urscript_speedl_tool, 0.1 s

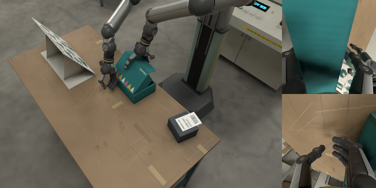R -192 1007 837, -10 88 -46, 74 38 56, 20, tips 0 -20 145, 23 18 146, 0 18 146, -23 16 146. L -29 923 919, -36 89 -28, -72 -45 -53, 112, tips 0 65 145, 23 -65 146, 0 -65 146, -23 -64 146. Base. Camera 1053, 1 79 61, 100 -1 0

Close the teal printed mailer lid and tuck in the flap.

speedl(in_tool([0.000, 0.000, 0.000, 0.00, 0.00, 0.00]), a=5) # right
rq_move(215) # right
set_thumb([0.000, 0.000, 0.000]) # right
set_index([0.000, 0.000, 0.000]) # right
set_middle([0.000, 0.000, 0.000]) # right
set_ring([0.000, 0.013, 0.003]) # right
speedl(in_tool([-0.002, 0.041, 0.071, 0.00, 0.00, 0.00]), a=5) # left
rq_move(32) # left
set_thumb([0.000, 0.000, 0.000]) # left
set_index([0.000, 0.000, 0.000]) # left
set_middle([0.000, 0.000, 0.000]) # left
set_ring([0.000, 0.000, 0.000]) # left
set_base([0.000, 0.000, 0.00])
